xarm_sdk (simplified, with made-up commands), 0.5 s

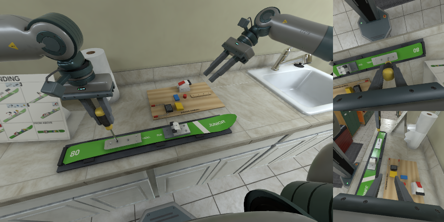R 577 -328 228, 0 66 -75, 100 -1 0, 44. L 452 123 189, 1 0 -100, 11 99 0, 29. Base. Head -14 46. Camera 133 -20 523, 67 -16 -72, -23 -97 0
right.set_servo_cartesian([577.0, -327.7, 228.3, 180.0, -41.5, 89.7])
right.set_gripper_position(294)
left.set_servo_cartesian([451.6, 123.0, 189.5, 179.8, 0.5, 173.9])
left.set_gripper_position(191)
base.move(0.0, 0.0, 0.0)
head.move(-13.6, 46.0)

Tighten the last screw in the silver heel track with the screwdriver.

right.set_servo_cartesian([576.9, -328.0, 228.4, 180.0, -41.5, 89.7])
left.set_servo_cartesian([451.9, 122.8, 186.8, 180.0, 0.5, 130.8])
left.set_gripper_position(0)
head.move(-13.5, 45.8)
